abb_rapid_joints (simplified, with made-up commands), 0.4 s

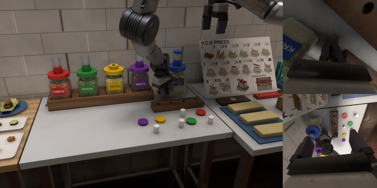R joints -28 -1 -38 137 -19 -115 -53, 160 -60 349, -1 1 -100, -98 17 1, 94. L joints 4 20 -58 73 24 -47 55, 266 100 39, 6 -23 -97, -15 96 -24, 9. Torso joints 700. Base. Camera -560 677 515, 79 -43 -44, -47 -88 0
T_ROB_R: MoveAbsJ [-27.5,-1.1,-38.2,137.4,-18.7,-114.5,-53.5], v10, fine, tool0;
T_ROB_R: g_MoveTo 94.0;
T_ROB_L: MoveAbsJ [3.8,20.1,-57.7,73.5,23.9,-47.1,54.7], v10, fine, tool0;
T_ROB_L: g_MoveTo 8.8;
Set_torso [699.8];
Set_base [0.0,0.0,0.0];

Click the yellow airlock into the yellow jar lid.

T_ROB_R: MoveAbsJ [-27.5,-1.1,-38.2,137.3,-18.7,-114.6,-53.5], v10, fine, tool0;
T_ROB_L: MoveAbsJ [-3.7,27.2,-56.1,91.5,18.7,-54.6,60.9], v200, fine, tool0;
T_ROB_L: g_MoveTo 5.9;
Set_base [0.0,-0.1,0.0];
